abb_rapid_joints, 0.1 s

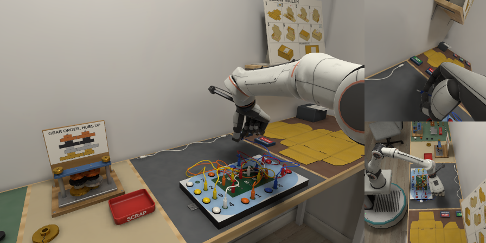R joints 17 17 83 -49 63 57, 697 -270 66, 18 4 -98, 29 -96 2, 0, tips 24 53 154, 26 77 157, 10 63 93, -14 60 82, -31 58 74. Torso joints 296. Base. Camera 90 313 419, 84 -44 -31, -48 -88 -3
MoveAbsJ [16.6,17.4,82.9,-49.4,62.8,56.5], vmax, fine, tool0;
g_MoveTo 0.0;
Set_thumb [24.3,53.5,154.4];
Set_index [26.1,77.4,156.8];
Set_middle [9.5,63.4,92.6];
Set_ring [-14.3,59.8,82.2];
Set_little [-30.8,58.3,74.4];
Set_torso [295.8];
Set_base [0.0,0.0,0.0];

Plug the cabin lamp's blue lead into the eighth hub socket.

MoveAbsJ [14.0,15.4,81.4,-53.8,73.2,45.6], vmax, fine, tool0;
g_MoveTo 0.2;
Set_thumb [25.4,58.4,152.4];
Set_index [27.1,71.4,153.8];
Set_middle [9.5,63.4,90.0];
Set_ring [-14.3,60.7,80.4];
Set_little [-30.8,59.3,72.4];
Set_base [-0.1,0.1,0.0];
